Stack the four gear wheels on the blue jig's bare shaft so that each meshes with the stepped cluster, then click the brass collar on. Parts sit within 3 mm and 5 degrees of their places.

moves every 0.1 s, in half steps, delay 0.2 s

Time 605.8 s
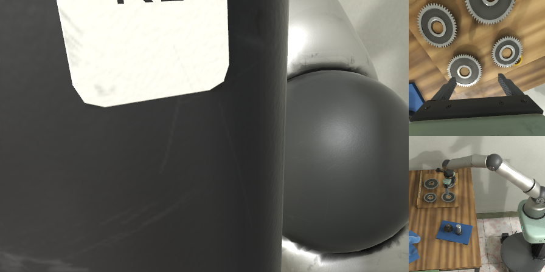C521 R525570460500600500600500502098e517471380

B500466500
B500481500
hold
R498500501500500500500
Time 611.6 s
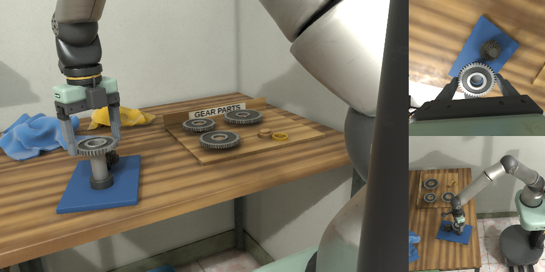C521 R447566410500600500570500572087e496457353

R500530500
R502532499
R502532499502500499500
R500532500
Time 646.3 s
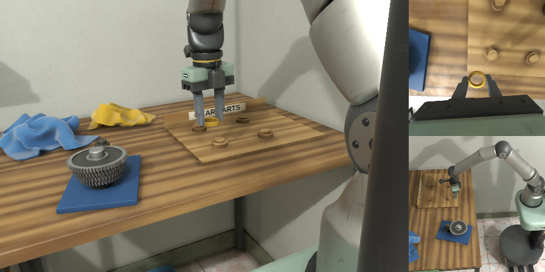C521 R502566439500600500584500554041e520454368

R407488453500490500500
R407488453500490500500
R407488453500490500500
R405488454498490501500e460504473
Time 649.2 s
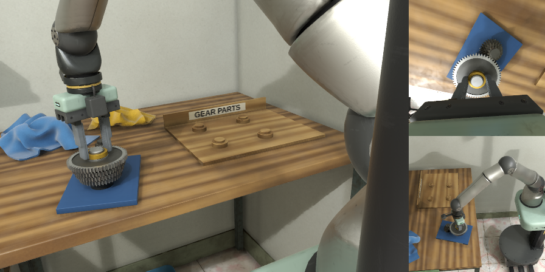C521 R447570410500600500571500570040e496459355

R501498502500500500513
hold
hold
R499492498
R500478500
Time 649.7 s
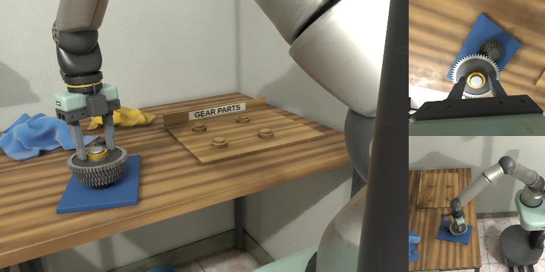C521 R447569410500600500571500570053e496458355

R508458491500500500513
R520438479
R534428463500500500522
R547432451
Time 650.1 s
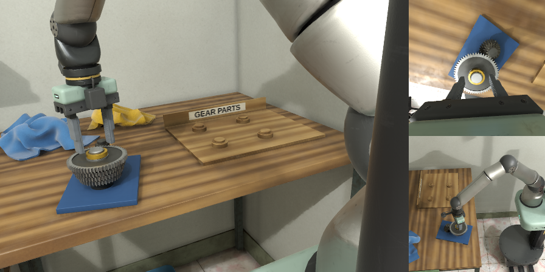C521 R448562409501600500571500570066e500453351

R550442448500500500516
R544452454
R533466466499500498505
R522480478
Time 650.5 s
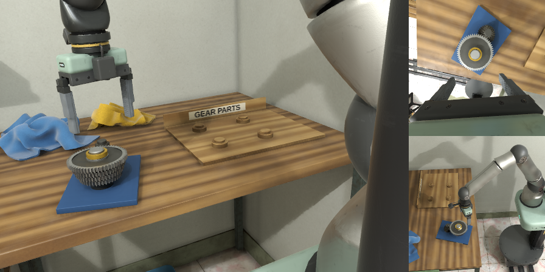C521 R457549400500600501571500570105e509444343

R513490487
hold
hold
hold
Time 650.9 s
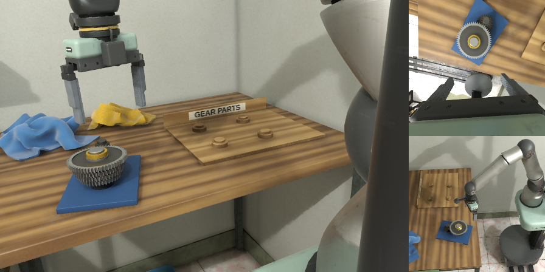C521 R462544395501600501571499570110e515440337

hold
hold
hold
hold
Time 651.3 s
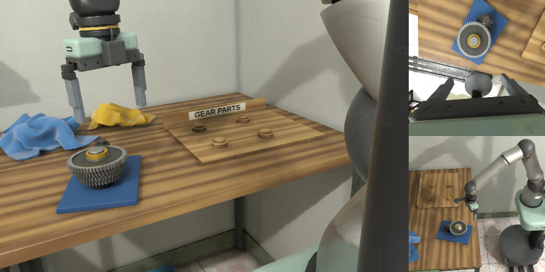C521 R462544394501600501571499570110e515440337

hold
hold
hold
hold
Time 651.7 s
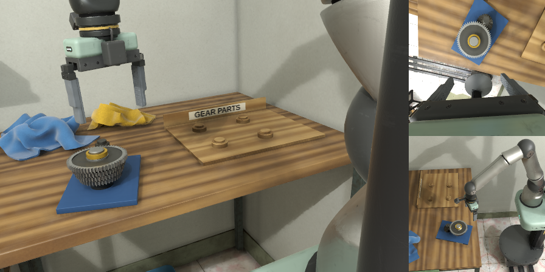C521 R462544394501600500571499570110e515440337

done
